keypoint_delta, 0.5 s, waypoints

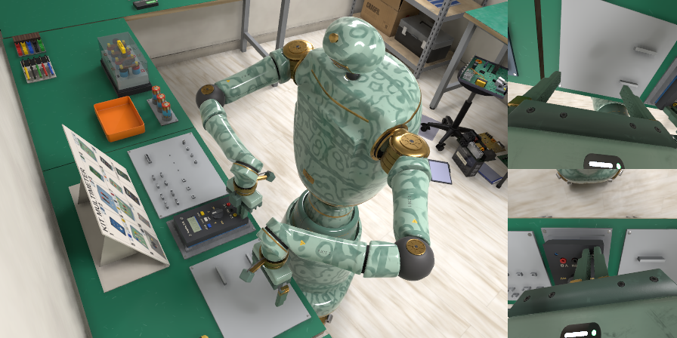R 50 1090 817, 0 100 0, 67 0 -74, 8. L 117 1026 549, 0 100 0, -48 0 88, 110. Base. Camera 1953, 6 73 68, 100 -8 0

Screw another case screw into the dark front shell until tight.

R502501494521500501478500502 L500500501499501499501500500 B500500500
